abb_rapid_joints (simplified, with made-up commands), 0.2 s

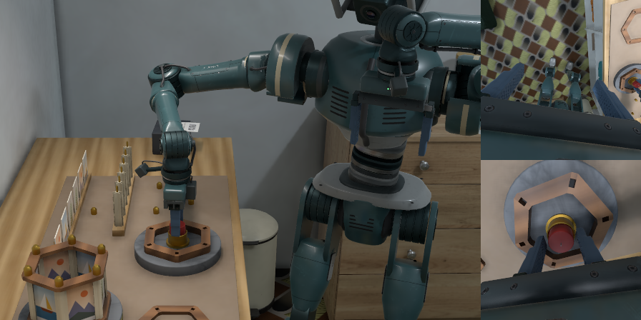R joints 27 78 -42 116 -106 83 -75, 354 -377 84, 0 0 -100, -94 -34 0, 48. L joints 132 21 -112 73 -51 97 -133, 486 113 439, 0 0 -100, 0 -100 0, 110. Torso joints 476. Base. Camera 1663 298 934, -84 -33 -42, -38 93 2
T_ROB_R: MoveAbsJ [27.4,77.7,-42.3,116.5,-106.4,82.6,-75.2], v10, fine, tool0;
T_ROB_R: g_MoveTo 48.4;
T_ROB_L: MoveAbsJ [132.4,20.5,-111.9,73.1,-51.3,97.4,-132.6], v10, fine, tool0;
T_ROB_L: g_MoveTo 110.0;
Set_torso [476.2];
Set_base [0.0,0.0,0.0];

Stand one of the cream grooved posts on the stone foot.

T_ROB_R: MoveAbsJ [28.0,78.2,-41.8,117.0,-105.5,83.5,-75.2], v40, fine, tool0;
Set_base [0.1,0.1,0.0];
